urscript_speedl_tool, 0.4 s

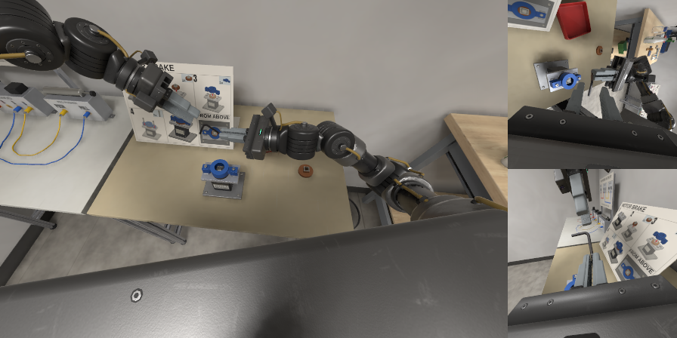R -80 380 341, -95 17 26, 24 -16 96, 5. L -158 320 351, 72 69 -7, 66 -70 -28, 30. Base. Head -8 59. Camera 1467, 0 86 51, 100 0 0

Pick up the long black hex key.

speedl(in_tool([0.000, 0.000, 0.000, 0.00, 0.00, 0.00]), a=5) # right
rq_move(255) # right
speedl(in_tool([-0.001, -0.002, 0.075, 0.00, 0.00, 0.00]), a=5) # left
rq_move(193) # left
set_base([0.000, 0.000, 0.000])
set_head([0.00, 0.00])
